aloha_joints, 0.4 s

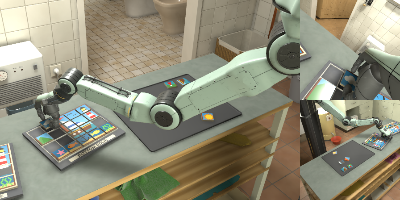R joints -11 41 59 -10 -64 28, 837 137 34, 2 12 -99, 97 -23 0, 26, tips 23 26 129, 22 86 131, 8 54 76, -14 52 67. Torso joints 625. Base. Camera -22 860 891, 41 -71 -57, -85 -52 4
[-0.189, 0.720, 1.021, -0.179, -1.114, 0.490, 0.22, 0.023, 0.026, 0.129, 0.022, 0.086, 0.131, 0.008, 0.054, 0.076, -0.014, 0.052, 0.067, 0.625, 0.000, 0.000, 0.000]

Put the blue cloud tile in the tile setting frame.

[-0.185, 0.716, 0.983, -0.174, -1.070, 0.484, 0.09, 0.022, 0.035, 0.127, 0.023, 0.077, 0.128, 0.008, 0.053, 0.076, -0.014, 0.052, 0.067, 0.625, 0.000, 0.000, 0.000]
